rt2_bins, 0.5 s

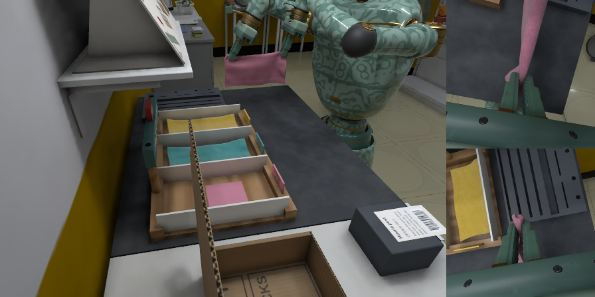R 591 -201 217, 45 -22 -87, -43 -90 0, 8. L 409 -112 218, 30 -14 -94, -43 -90 0, 8. Base. Camera 1236 622 522, -49 -66 -57, -80 60 -1

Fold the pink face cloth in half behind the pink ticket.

0 128 128 128 128 128 128 245 128 128 128 128 128 128 245 157 168 128
